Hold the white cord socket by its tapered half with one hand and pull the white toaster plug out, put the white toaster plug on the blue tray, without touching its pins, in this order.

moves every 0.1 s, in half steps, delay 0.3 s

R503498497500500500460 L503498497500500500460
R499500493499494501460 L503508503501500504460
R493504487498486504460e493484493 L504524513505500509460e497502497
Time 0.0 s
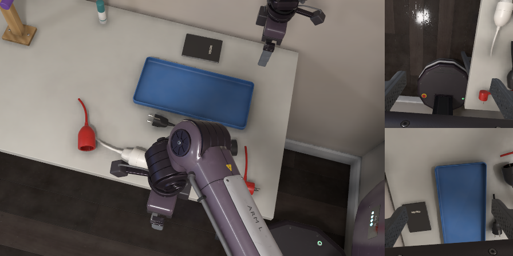C565 R567719414500600500478500402110e640643404 L505711308500600500522500597110e547638246

R488508481498476507500e492470486 L505542526508500512500e493508493
R482508475497468508461e492468483 L506552533511500517472e486520494
R480510473497466508500e491472484 L506558538512500522500
R481512474497466508500e492484491 L505558540512500522500
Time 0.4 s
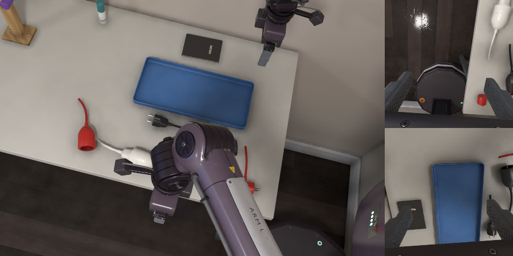C565 R565721412498600498489498401083e640640403 L505717311494600503522499597080e546639244

R481512474497466511500e494498500 L506558541514500520500e481540507
R481510474497464511500e496506504 L507558540514500520500
R482510473498464510500e495518510 L506558538511500520500e485546514
R481512471500466511500 L506556538511500520500e484560518
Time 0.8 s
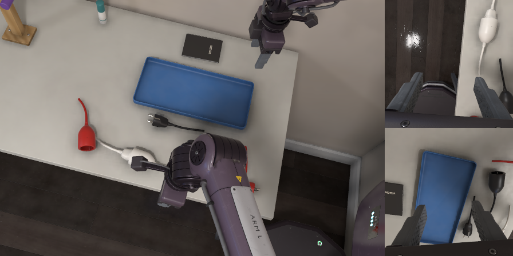C565 R560724406492600494516496401058e639636401 L506730321479597511523494597067e543645243

R478512474501466513500 L507556540512502522500e483570517
R481510474501466513500 L506558538512502522500e487572518
R481510474500466511500 L506556538512500519500e491578520
R481510474501466513500 L506556538512500519500e495580518
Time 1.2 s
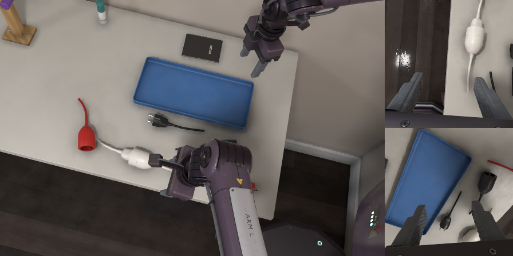C565 R555727400486599491542498410058e639639402 L507743330464591519524490596067e539658246

R481510474502466514500 L505556540512500522500e504578518
R481510474502466514500 L506556538512500522500e508578520
R484510477503472511500 L506546533509500519500e507568516
R488506481501480507500 L505532523508500514500e508556509
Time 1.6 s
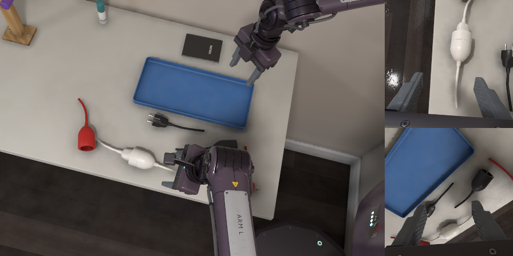C565 R550730395479597487565503424058e638641403 L507756340451583527526485595067e538675250

R495502489501488504500 L503518511e506536503
R500498494
L501500499501502501500
hold
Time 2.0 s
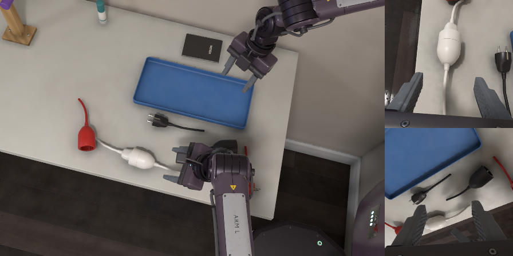C565 R547732392476596484576508436058e637641404 L508765345443576531528483595067e539686252

hold
hold
hold
L502496496
R503496494 L503496494
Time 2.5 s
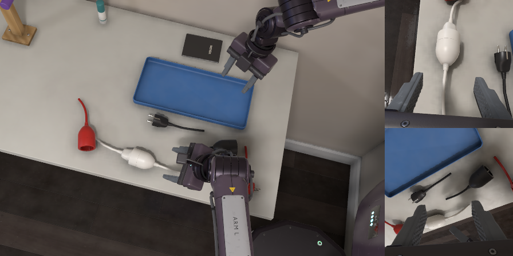C565 R547732392476596484576509436058e637641404 L508765346442575531529483594067e539687252

hold
hold
R502498496500498500500 L499500499
R497500491501490504500 L486514505e507526504
R492504486503482509500 L470532515e511546506
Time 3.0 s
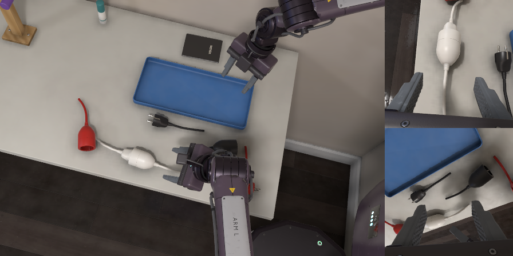C565 R547731391476596484576509436058e637641404 L508764345442575531529483594067e539686251

R486508480504474510500 L450550523e518546519
R481510477505470514500 L440560527500502500500
R479510475507468516500 L450554523
R481510474505468514500 L467542518
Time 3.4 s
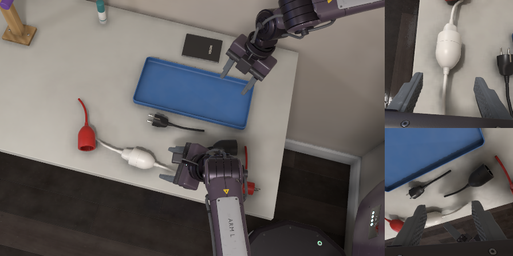C565 R546732389474595482582512444058e637642404 L503770348443576531528483594067e542694253

R482510473507468516500 L481530509
R482510473508468517500 L491520503
R481510471507468516500 L497512500
R482508475507470516500 L500504500
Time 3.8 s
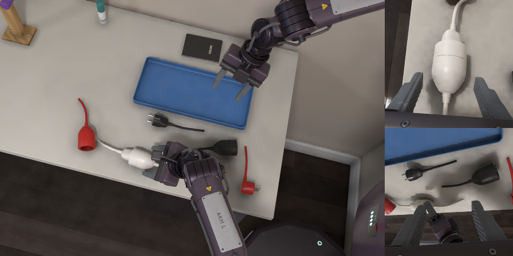C565 R541735384468592479591524467058e635642404 L492782353443576531529483594067e547699261

R489504486504482510500
hold
R501496499501500501500 L503498497
L502498496500500500460
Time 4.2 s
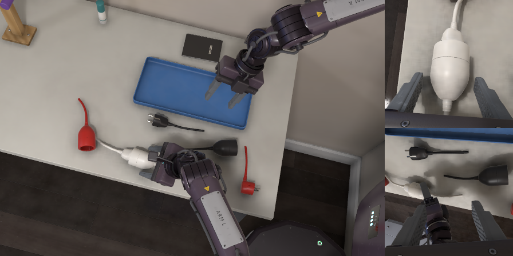C565 R537738379463589475593536490058e632643405 L491784353443576532529483594067e548701262

R503498497 L502498496500500500460
L501498499500500500460
hold
L503498497
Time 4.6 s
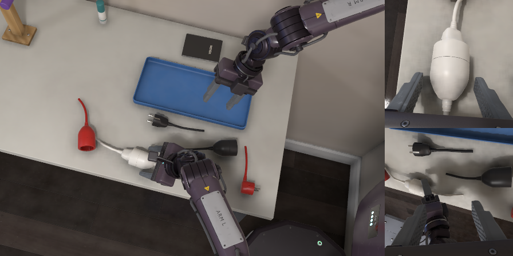C565 R536737379462589476592537491058e632643405 L491784353443576532529483594067e548701262

L503498497501500501460
L503496497501500501490
L502496496500500500490
L502498496500500500490
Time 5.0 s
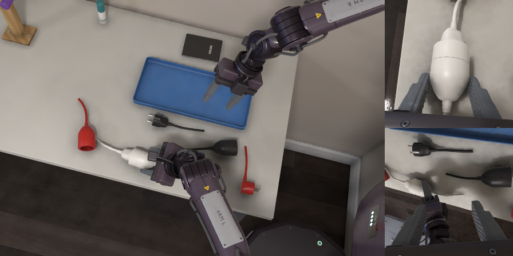C565 R536738379462589476593537491058e632643405 L491784353443576532529483594049e548701262

hold
hold
hold
hold
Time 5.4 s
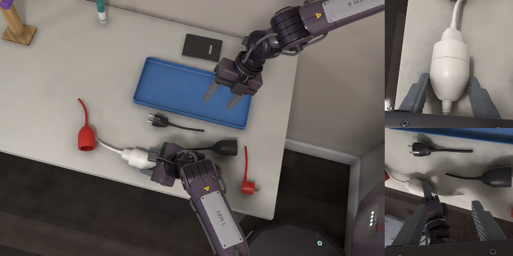C565 R536738379462589476593537491058e632643405 L491784353443575532529483594049e548701262

hold
R493504487504486507500 L502476496
R484508477508472514500 L502454496499502501500e489476497
R480510473511468517500 L503442494491506511500e490468504
R481508474511470517500 L514442492482510522500e493466507
R481508474509470519500 L530452485479512528500e496472507
R481508474511470520500 L544466480478512529500e498480507
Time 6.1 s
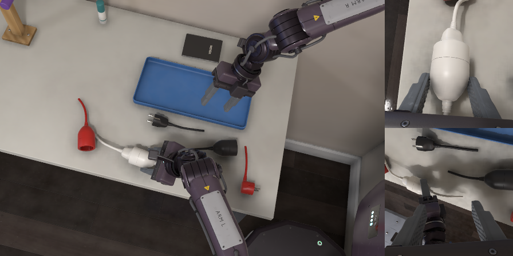C565 R534739376459587474590543505058e629643404 L491778353442575531531485594049e545696260

R482510475512472519500 L553478477477512528500e501492507
R481510474512472519500 L556484477478512526500e506512503
R480508473512470519500 L556490477478512526500
R481508474514472520500 L554490476477512528500
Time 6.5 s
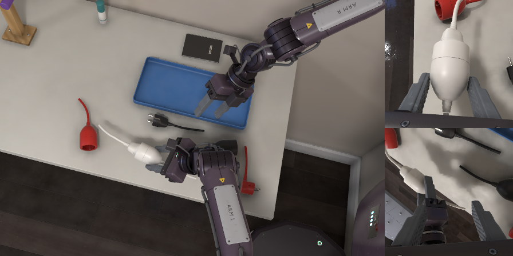C565 R529742370454584470579554529058e625644404 L499769350430567526540507591049e544691260

R479510475514472520500 L557488479478512529500e514528509
R481510474514472520500 L557488479479510528500e514538506
R481508474514474520500 L546492481484508521500
R482508475514476520500 L533492488488506514500
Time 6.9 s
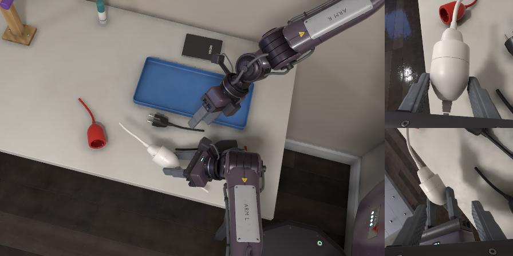C565 R524744365449579467562561550058e619644403 L511767346420555522545532583049e545695261

R486506480512480516500 L517494492494504508500
R492504486508486512500
R495500491
R502500496501498501500
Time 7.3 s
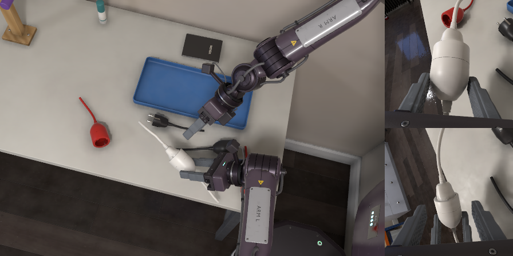C565 R520747360444575464540562567058e614645402 L520765343414547522545547576049e548701262

hold
hold
R490508493500502500484
R478524488
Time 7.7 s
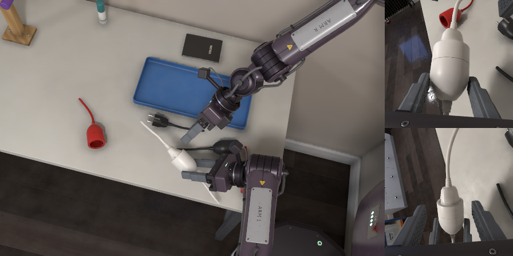C565 R519748358443574464535562571058e613645402 L519765343414546522545548576049e548700262

R467538482500502500500
R462544478500502500500
R468540478
R478530482
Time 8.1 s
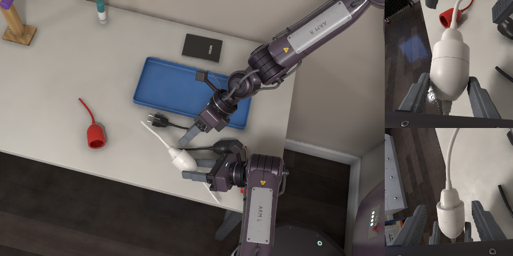C565 R515751357443574464535562570058e605648400 L520765343414546522545548576049e548700262

R488518487
R493512490
R497506491
hold
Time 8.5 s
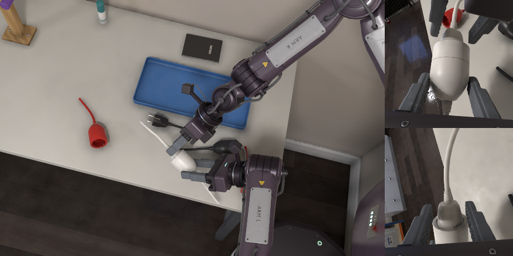C565 R508760353443574464536562570042e596653397 L519765343414546522545548576049e548700262

R506500494
R509500492
R510502490
R509500492
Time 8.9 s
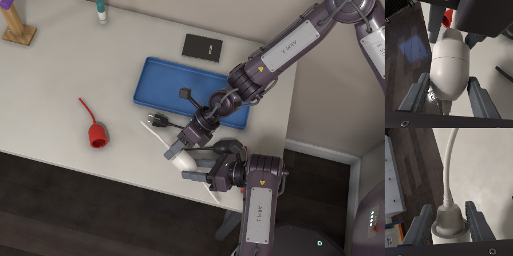C565 R508762352442574465536562570042e595654397 L519765343414546522545548576049e548700262

R506500494
hold
hold
R503498497500500500460
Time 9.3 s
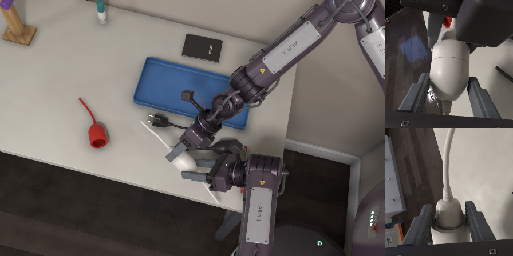C565 R509762350442574465536562570042e595654397 L520765343414546522545548576049e548701262

R504498496500500500460
R504498496500500500460
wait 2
R502498496500500500490
R502498496500500500490
R503498497500500500490
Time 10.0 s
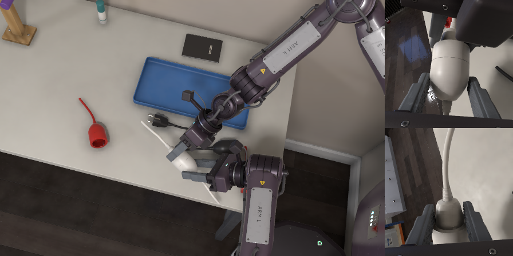C565 R509762350442573465536562570036e595654397 L520765343414546522545548576049e548701262

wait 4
R483490514
R461484531
R451478544
R449476548
R474482522
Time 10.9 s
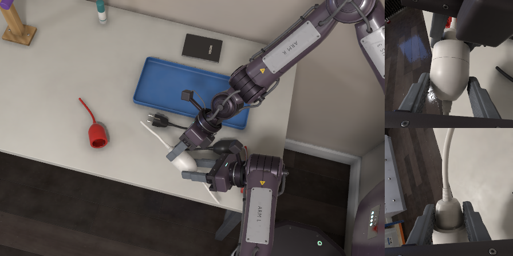C565 R508762351444574463536562569036e594654396 L519765343414545522544547576049e547699262

R490484507
R499470501
R501458499
R501470499
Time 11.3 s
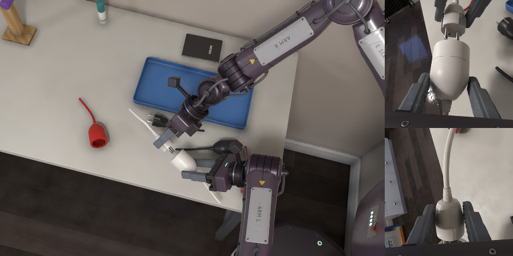C565 R500758358442574465536562570036e594653396 L519765343414546522545548576049e548701262

R501488499
hold
hold
R521502516503498494500
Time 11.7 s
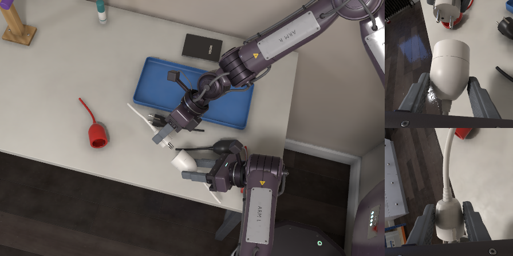C565 R500752359442574465536562570036e596650396 L520765343414546522545548576049e548701262

R541506538506498489500
R558510555509498483500
R569514567512496481500 L501498499
R572514570512496478500 L490500501504496493500
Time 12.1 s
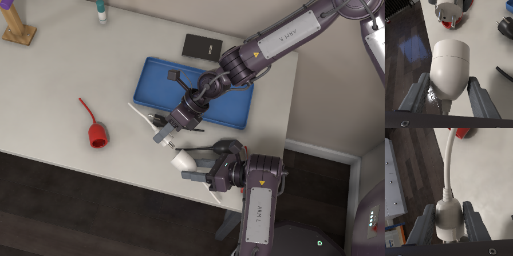C565 R502753362445576465537560571036e599649397 L519765343414546522545548576049e548700262

R573516571512496478500 L476504506510494488500
R573516571512496478500 L460506510516492482500
R573514571512498478500e507482493 L453506514519490476500
R573514571513496479500 L451506516520488475500
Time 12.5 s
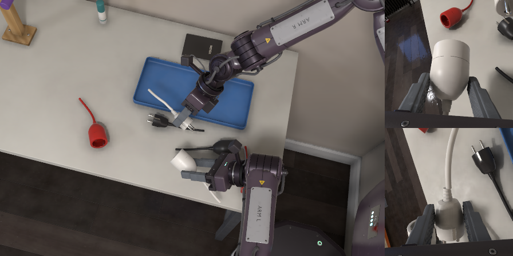C565 R517756377457586471544548576036e605644399 L518766344415548521545544578049e547699261

R572516573513496479500e506496500 L454506516520490475500
R569526570510496479500e500514508 L451506516520490475500
R564544558509496478500 L451506516520488475500
R544570538512496478500 L454510516522488477500
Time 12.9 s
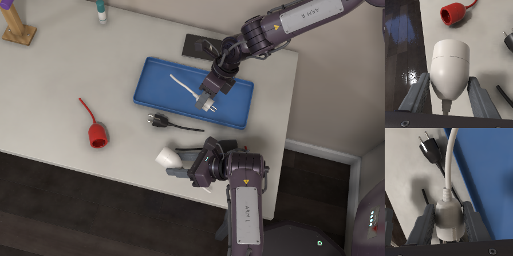C565 R533760394473594479548533582036e609641398 L507768347423559522543525587049e545696259

R522584518512496481500e435554493 L456516514522490477500e504506504
R510576505507498487500e455560502 L463530510520490475500e508512509
R504556499e472550505 L477540508520490475500e512524510
R504536499e482534501 L496542504516492482500e515526510
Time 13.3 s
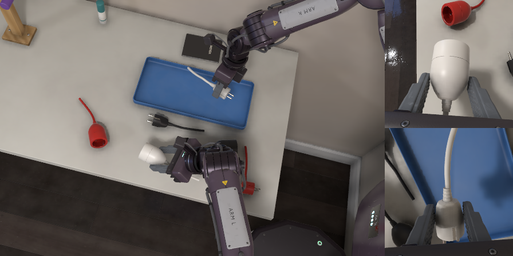C565 R544773405489598486549518585036e600648398 L496770351432569526538502593049e544696259

R504520499e487524501 L503536500510494490500
R503510497 L506528497
R500506497 L503522494501500499500
L502512496
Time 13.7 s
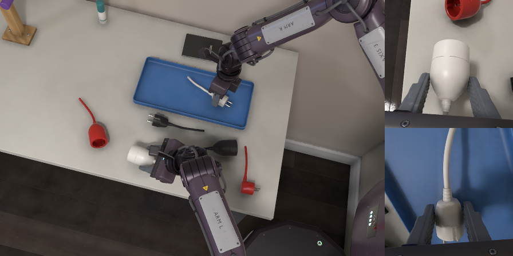C565 R544785406493599488550514586036e597656399 L491780353442575531530484594049e547701260

R500502497500500500512 L500508497500500500523
R500502497
hold
hold
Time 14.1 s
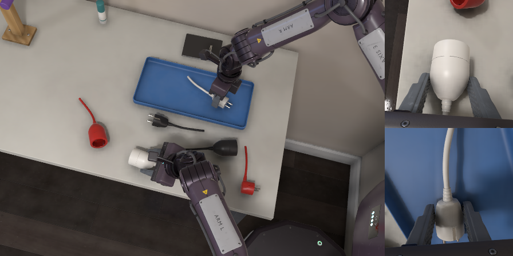C565 R544786406493599488550514586036e597656399 L491784353443575532530483594049e548703260

hold
hold
hold
hold
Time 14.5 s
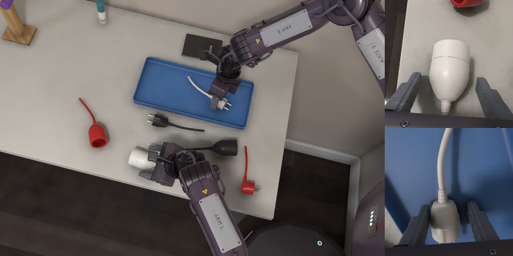C565 R544787406493599487550514586048e596657399 L491785353443576532529483594072e548703260

hold
R501484499500500500510 L507482496
R503466500 L513464490
R503442500 L519440485
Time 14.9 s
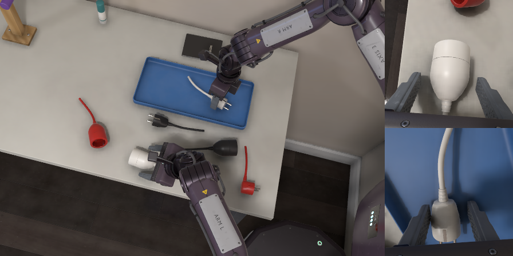C565 R544787406493599487550514586048e596657399 L491784353443576532529483594072e548703260

R506426500 L523422484e477470472
R506422503 L527412482e479468478
R506430503 L529412484e482472478
R504446502 L523428486e489478488
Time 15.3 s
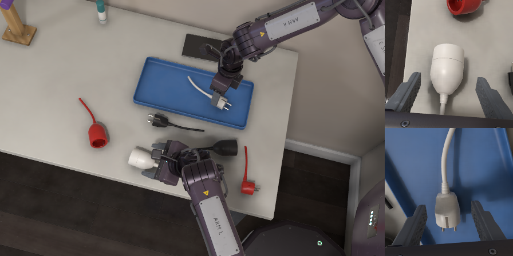C565 R545775406493599488549514586058e601649399 L495772351443575532530483594072e543698254

R503464500 L514450489
R501482499 L507474493
R501494499
hold
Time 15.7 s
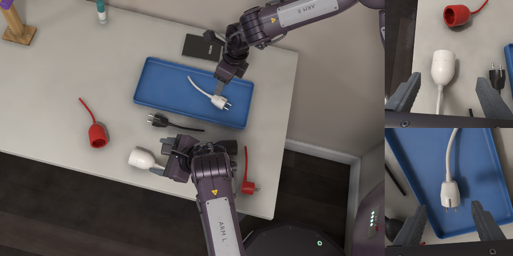C565 R545763407493599488550514586058e606642398 L500757348443575532530483594072e540693250

hold
R503488497500500500460 L508488479
R506476497500500500460 L512478458
R506466494503500500460e514492500 L513470441
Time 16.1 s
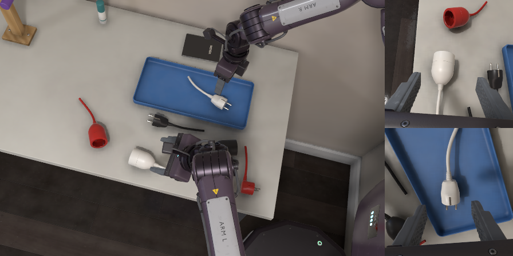C565 R545763407493599487550514586058e606641397 L500756348443576532529483594072e540693249

R507460493e521496505 L516466430
R507460496500500500460 L516464427
R507460499500500500463 L516464427e490488440
R509460497 L516466427e492486439
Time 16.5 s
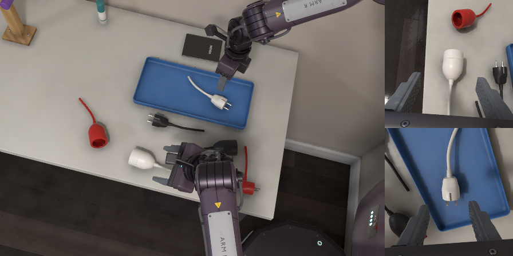C565 R546756407493599488550514586036e611639398 L503750337443575532530483594072e537693238

R507462496 L516466430e496490443
R504468496 L513474444e498490458
R504478496 L508482462
R504490499499500499500 L505490479
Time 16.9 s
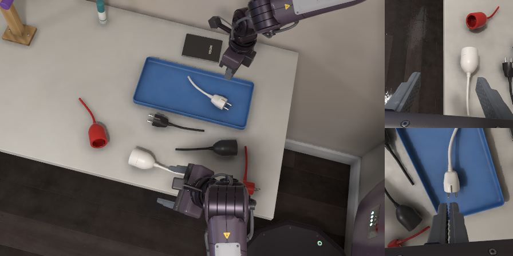C565 R547748407493599488550514586000e615635397 L506743321442575532530483594072e536691224

hold
hold
hold
hold
